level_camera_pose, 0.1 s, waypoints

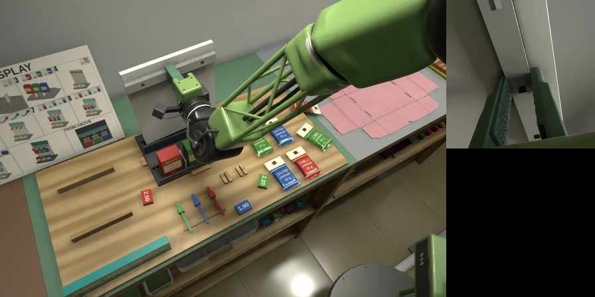R -110 496 576, -50 1 87, -5 -100 -2, 24. Base. Camera 806, 4 82 57, 100 -5 0
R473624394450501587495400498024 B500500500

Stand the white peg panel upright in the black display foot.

R472626394451501587495400498000
